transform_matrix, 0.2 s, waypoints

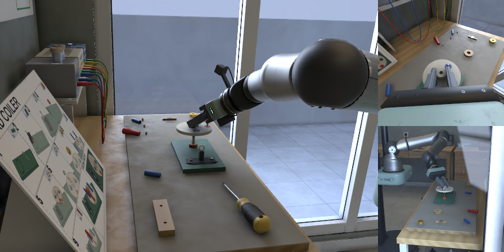R 478 -387 109, 55 -60 -58, -74 -67 1, 23. Base. Camera 702 558 429, -20 -92 -32, -98 20 3
matrix: 0.393 -0.738 0.549 0.478 -0.423 -0.675 -0.605 -0.387 0.817 0.005 -0.577 0.109; gripper: 0.023
base: 0.000 0.000 0.000

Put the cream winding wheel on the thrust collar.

matrix: 0.392 -0.738 0.550 0.478 -0.421 -0.675 -0.606 -0.388 0.818 0.006 -0.575 0.103; gripper: 0.000
